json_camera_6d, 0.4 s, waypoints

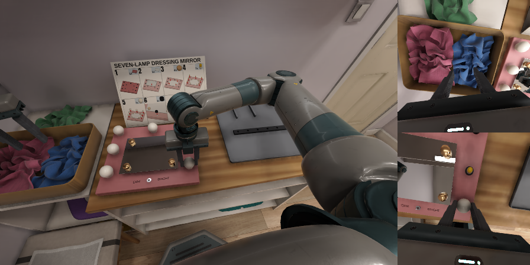R -37 112 581, 0 65 76, 99 -10 9, 42. L -571 33 519, 0 65 76, 90 -33 29, 60. Base. Head -19 49. Camera 571, 0 -65 -76
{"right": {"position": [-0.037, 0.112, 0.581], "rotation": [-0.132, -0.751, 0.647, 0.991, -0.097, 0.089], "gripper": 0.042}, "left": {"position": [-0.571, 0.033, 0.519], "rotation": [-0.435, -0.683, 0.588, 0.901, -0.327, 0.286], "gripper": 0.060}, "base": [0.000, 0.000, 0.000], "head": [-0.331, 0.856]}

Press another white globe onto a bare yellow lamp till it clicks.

{"right": {"position": [-0.037, 0.111, 0.580], "rotation": [-0.127, -0.751, 0.648, 0.992, -0.092, 0.088], "gripper": 0.058}, "left": {"position": [-0.571, 0.032, 0.519], "rotation": [-0.435, -0.681, 0.589, 0.901, -0.331, 0.282], "gripper": 0.060}, "base": [0.000, 0.000, 0.000], "head": [-0.331, 0.856]}
